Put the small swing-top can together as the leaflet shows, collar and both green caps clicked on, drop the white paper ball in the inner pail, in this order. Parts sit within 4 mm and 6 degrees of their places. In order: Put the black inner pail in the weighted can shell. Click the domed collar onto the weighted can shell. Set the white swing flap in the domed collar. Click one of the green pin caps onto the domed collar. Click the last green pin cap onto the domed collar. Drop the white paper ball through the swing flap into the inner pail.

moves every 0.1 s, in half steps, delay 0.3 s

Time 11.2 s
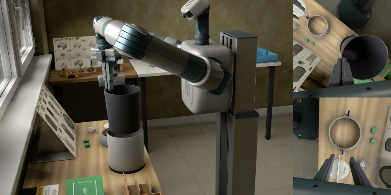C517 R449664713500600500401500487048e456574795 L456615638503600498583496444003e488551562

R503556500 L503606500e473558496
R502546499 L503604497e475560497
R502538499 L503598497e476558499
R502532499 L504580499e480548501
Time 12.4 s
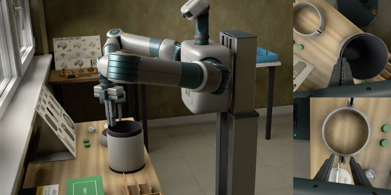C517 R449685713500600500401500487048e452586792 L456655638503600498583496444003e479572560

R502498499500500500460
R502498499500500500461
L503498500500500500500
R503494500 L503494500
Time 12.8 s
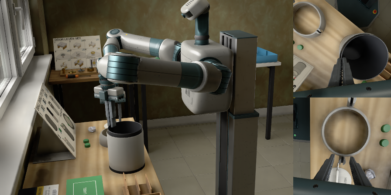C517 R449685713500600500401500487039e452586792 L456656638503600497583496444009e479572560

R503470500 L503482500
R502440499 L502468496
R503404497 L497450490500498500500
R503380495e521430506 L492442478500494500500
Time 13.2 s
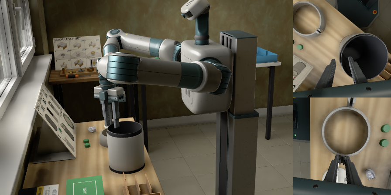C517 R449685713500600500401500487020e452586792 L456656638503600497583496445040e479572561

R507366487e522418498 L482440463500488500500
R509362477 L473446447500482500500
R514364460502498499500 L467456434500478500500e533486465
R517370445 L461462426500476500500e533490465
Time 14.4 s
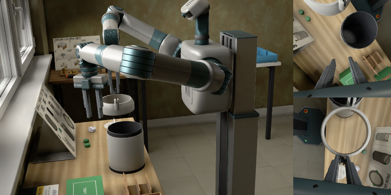C517 R456633688500600501401501486020e454552774 L441635613504600499595496470040e492565548

R540492369e491488363 L466472440498480501500
R538498376497498500500e496496372 L471476449498482501500
R530510401e497504394 L478480461498486501500
R521520431 L484484471498490501500
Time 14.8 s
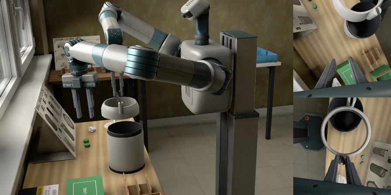C517 R462630665500600501401500485020e451546750 L434630601505600500599495484040e495564545

R512516467 L490490485498494501500
R506508488 L496494495
hold
hold
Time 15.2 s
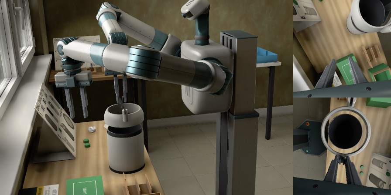C517 R467632649500600501401501484020e451545730 L430627593504600500600496492040e496564544

hold
hold
hold
R501498504
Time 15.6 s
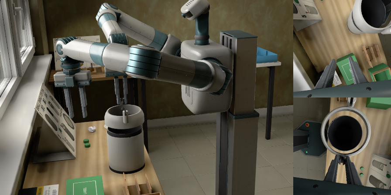C517 R467633648500600500401500485020e451546729 L430627593504600499600496492040e496564544

R501498507 L501496507
L502496509
R502498506
hold
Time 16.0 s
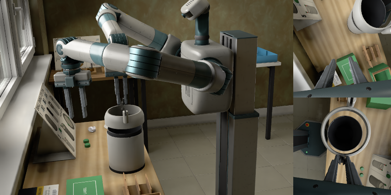C517 R467633648500600500401500484020e451546729 L430627593504600499600496493040e496564544

hold
hold
R500516503
R498532504
R500546503
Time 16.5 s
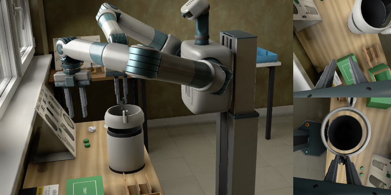C517 R467633648500600500401500485020e451546729 L430627594504600499600496492040e496563545

R500548503
R501540502
R501532502
R503526503 L503498503
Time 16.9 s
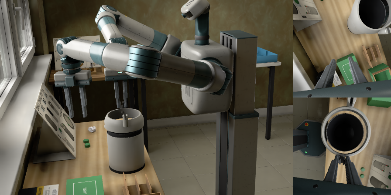C517 R467639648500600500401500485020e449548728 L430627594504600499600496492040e496563545

R503524503
R501522502
R501520502
R501514502
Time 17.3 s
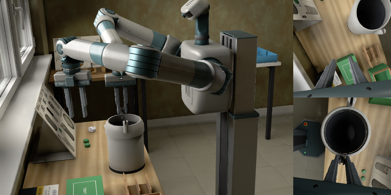C517 R467645648500600500401500485020e448551727 L430627594504600499600496492040e496563545

hold
hold
R501508502
R501504502
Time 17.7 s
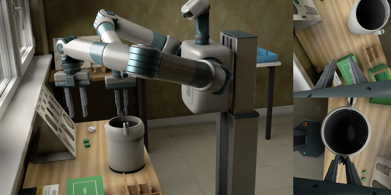C517 R467646648500600500401500484020e447553727 L430626594504600499600496492040e496563545

R501500502
R503496503
hold
hold
hold
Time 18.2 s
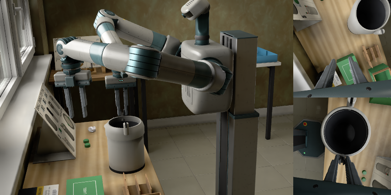C517 R467646648500600500401500484020e447553727 L430627594504600499600496492040e496564545

hold
R503496503500500500518 L500506518500498500512
R503492503 L498514535
R503468503e508484504 L495526561500494500500
R501442507e514470514 L491534577498494501500
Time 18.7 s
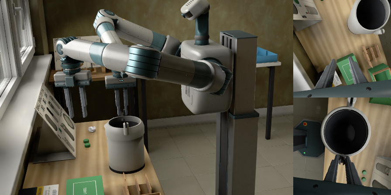C517 R467646648500600500401500484020e447553727 L430627594504600499600496493040e496563545

R496416527e519460539 L490540588500492503500
R492412553e517464569 L490544596500492503500
R482446589e508484599 L491544597501490502500
R479490613500498500500e499508617 L490546598501490502500
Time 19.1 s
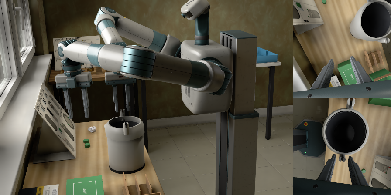C517 R467640649500600500401500484038e448550728 L428631603504600499600496496052e492564548

R473530628e493530624 L489544597501492502500
R472548631e494542626 L487546598501492502500
R474552630e500548627 L489546597500492503500
R476554628e508550627 L490546596500490503500
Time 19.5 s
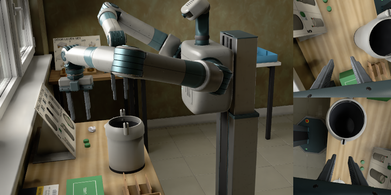C517 R464633663500600499401500484038e450546742 L427639619503600500600497501052e484566557

R476554628e515554627 L490546596500490503500
R474554630e523558626 L490544596501490502500
R474552630503498500500e530560628 L490544596501492502500
R474554630e538562626 L489546594501492502500
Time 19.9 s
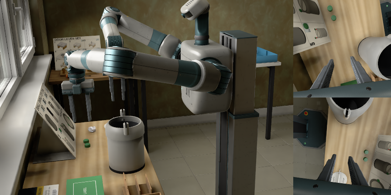C517 R459642685500600499401500484038e451553765 L424648635502600499600498506052e475568568

R476554628e546564620 L489546594501492502500
R476554628e556564619 L489548591503490503500
R474552627e563564616 L491550590501490504500
R476554625e570564608 L491552587501490504500
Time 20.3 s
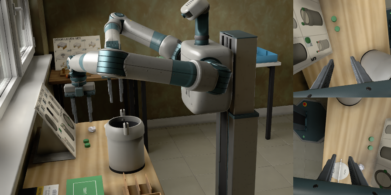C517 R454651707500600499402500483038e456563787 L422655652502600499599498512052e468572581

R475556621e570564595 L492552582500492503500
R477560611501498502500e567560582 L493548570501492502500
R484558585 L495542551
R490552554 L497536531501496502500
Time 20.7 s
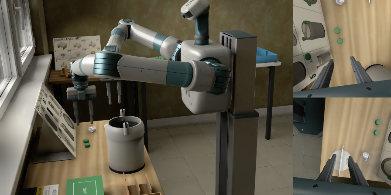C517 R450661729501600499402500483038e467574808 L420664667501600500598499517052e463577594

R496534527 L500522513
L501510504
hold
hold
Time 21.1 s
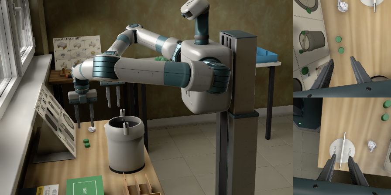C517 R447671743500600499402500482038e477583820 L419672676501600500598499520052e460582604

hold
hold
hold
R502496493 L503498495
L502498493
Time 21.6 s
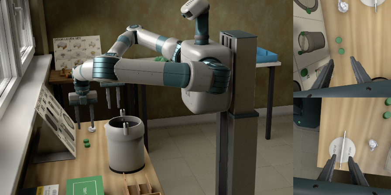C517 R446672744500600500402500482038e477584820 L419673677500600500598500521052e459583605

hold
hold
R503498497
hold
hold
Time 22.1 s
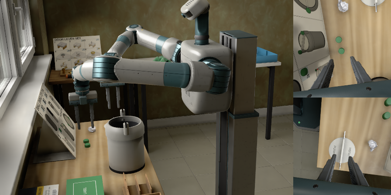C517 R446672743500600500402500482038e477584820 L419673676500600500598500521052e459583604

R502520499 L502520506
R502546499 L502544512
R503578500 L500576516
R501594502500498500500e477538485 L497592515
R503592500e477534485 L499592511e493558526
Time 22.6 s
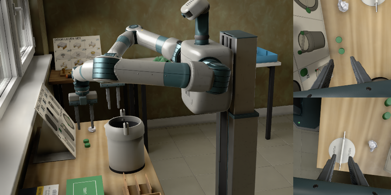C517 R446673743500600500402500482038e477584820 L419674676500600500598500521052e459583604

R502578499e479532484 L501580504
R503562497e488536494 L503562500
R503548497e493544498 L503550497
R502530499 L503532500
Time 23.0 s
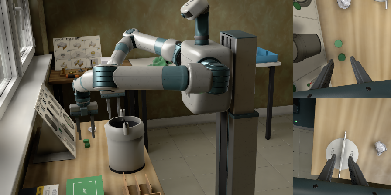C517 R446689743501600500402501481038e473590818 L418689679501600500598499521052e458593608

hold
hold
hold
R503496497500500500462 L503496497500500500460
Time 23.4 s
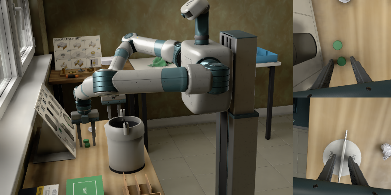C517 R446697743500600500402500481038e472596817 L418697679500600500598500521052e457598610

L502498499500500500460
L502498499500500500466
R502498499
R502494499 L503494497
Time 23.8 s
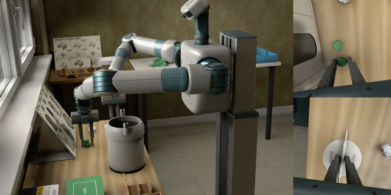C517 R447697743500600500402500481008e472597817 L418698679500600500598500521027e457598610

R502472499 L503478497
R503444497 L503458497
R504410492 L502434496
R507386487 L502416493
R507372474e502444496 L504402486
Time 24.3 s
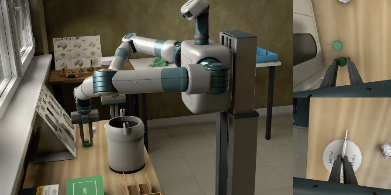C517 R446696743500600500402500481008e472596817 L418697679500600500598500521027e457598610

R509370464e490438482 L504396479
R512376449502502499500e478434469 L504396471
R517382435e466432453 L505398462
R520392420e456432440 L506404454
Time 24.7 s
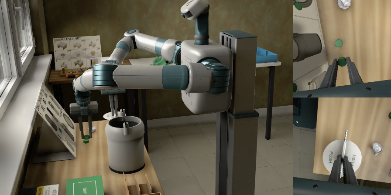C517 R447679741500600499402500481008e475590819 L418685678500600500598500521027e458590608

R521402408e451430427 L507406445
R525414397e446432415 L507412435
R526424389e443434402 L507418427
R528436382e444436393 L508428421
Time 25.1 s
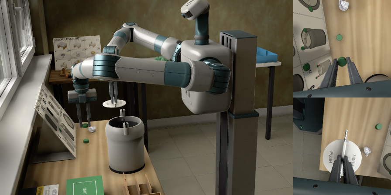C517 R449659732500600500402500482008e470578812 L419667673500600500598500521027e461579601

R527446378e446442386 L509434416
R530452375500502500500e450446381 L509442410
R529456374e456450376 L511446406
R530456372e463452373 L511454403
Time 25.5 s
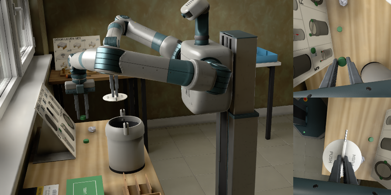C517 R452646714500600501402500482008e461566797 L420653661500600500598500521027e465571590

R530458372e470456375 L510458399
R530458372e477460374 L510464399
R529458374497502500500e485464373 L509464397
R529458374e493466374 L510466399
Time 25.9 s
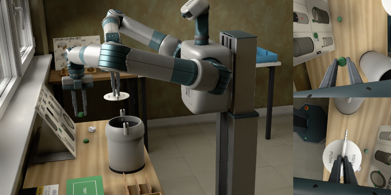C517 R457638693500600501401500483008e453556775 L421644646500600500598500521027e471566578

R529458374 L510464399
R530462372 L512466400
R530464372 L510464399
R530472372 L509464400
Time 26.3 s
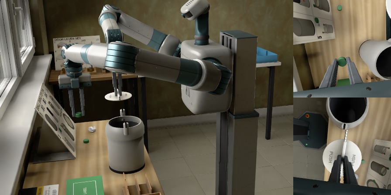C517 R461631671501600501401501484008e450549753 L422638628500600500598500520027e479564565

R530480372e517490372 L509466400e545494451
R528502379498502501500 L509468407
R525522392 L509470416
R517542426 L507474432
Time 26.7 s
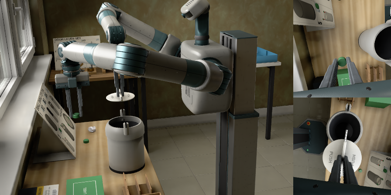C517 R466625649501600501401501484008e451545731 L423633611500600500598500521027e487564554

R510548461 L504480451
R503536487 L503488475
hold
hold
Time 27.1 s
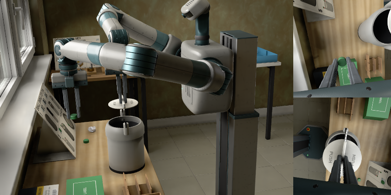C517 R470628630500600501401501485008e454546712 L424628596500600501598500521027e494563547

R503498503
hold
L503498500
hold
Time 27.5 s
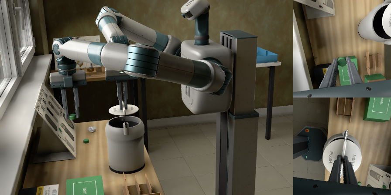C517 R470632628500600500401500485008e453548710 L424627592500600500598500521027e495563546

L503498503
R501498507 L502498506
hold
L502498506
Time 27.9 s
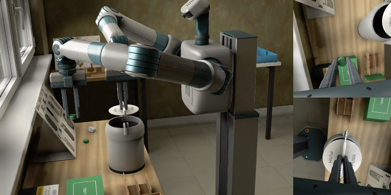C517 R470632628500600500401500485008e453548710 L425627592500600500598500521027e495563545

hold
hold
hold
R503518503
